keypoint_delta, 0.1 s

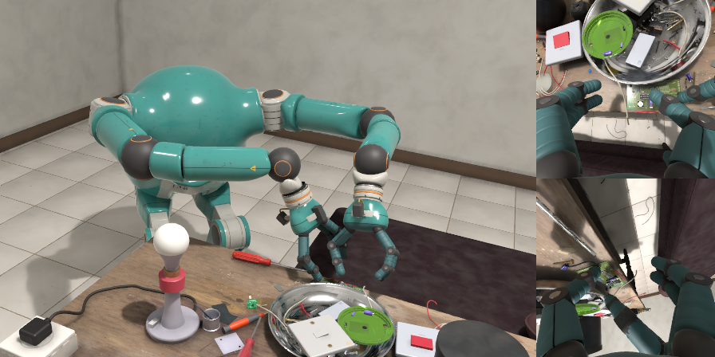R 166 636 950, 46 86 -20, 59 -14 80, 69, tips 0 -44 146, 12 43 147, -12 43 147. L 221 610 880, -9 79 -61, -88 22 41, 64, tips 0 41 140, 12 -40 141, -12 -40 141. Camera 663, 3 42 91, 100 -6 0

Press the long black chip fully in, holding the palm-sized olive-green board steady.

R500502500498501497503498504t500500499i500500500m500500500 L500500500t500500500i500500500m500500500
